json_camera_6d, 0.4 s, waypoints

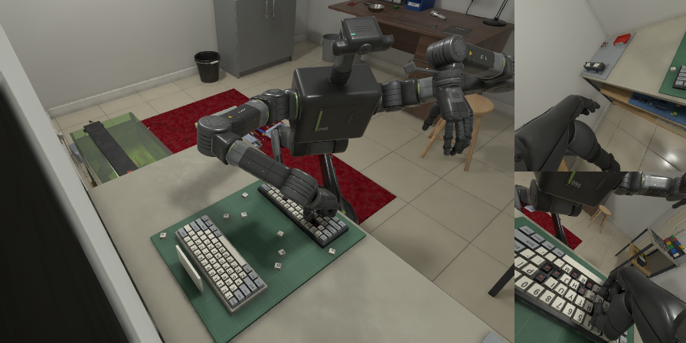R 173 133 949, 0 75 66, 79 -40 46, 4, tips 18 32 107, 18 59 109, 7 44 69, -10 41 61, -21 40 55. L 490 -91 877, 2 76 65, -13 -64 76, 96, tips 15 12 123, 21 -106 124, 4 -106 125, -13 -107 122, -28 -104 102. Base. Camera 754, -2 -76 -65
{"right": {"position": [0.173, 0.133, 0.949], "rotation": [-0.608, -0.522, 0.598, 0.794, -0.404, 0.455], "gripper": 0.004, "thumb": [0.018, 0.032, 0.107], "index": [0.018, 0.059, 0.109], "middle": [0.007, 0.044, 0.069], "ring": [-0.010, 0.041, 0.061], "little": [-0.021, 0.040, 0.055]}, "left": {"position": [0.490, -0.091, 0.877], "rotation": [-0.991, 0.101, -0.091, -0.134, -0.641, 0.755], "gripper": 0.096, "thumb": [0.015, 0.012, 0.123], "index": [0.021, -0.106, 0.124], "middle": [0.004, -0.106, 0.125], "ring": [-0.013, -0.107, 0.122], "little": [-0.028, -0.104, 0.102]}, "base": [0.000, 0.000, 0.000]}

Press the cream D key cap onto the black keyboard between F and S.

{"right": {"position": [0.173, 0.133, 0.950], "rotation": [-0.608, -0.522, 0.598, 0.794, -0.403, 0.455], "gripper": 0.007, "thumb": [0.018, 0.031, 0.106], "index": [0.018, 0.062, 0.109], "middle": [0.007, 0.044, 0.072], "ring": [-0.010, 0.041, 0.063], "little": [-0.021, 0.040, 0.057]}, "left": {"position": [0.490, -0.090, 0.877], "rotation": [-0.991, 0.101, -0.090, -0.134, -0.641, 0.756], "gripper": 0.096, "thumb": [0.015, 0.012, 0.123], "index": [0.021, -0.106, 0.124], "middle": [0.004, -0.106, 0.125], "ring": [-0.013, -0.107, 0.122], "little": [-0.028, -0.104, 0.102]}, "base": [0.000, 0.000, 0.000]}
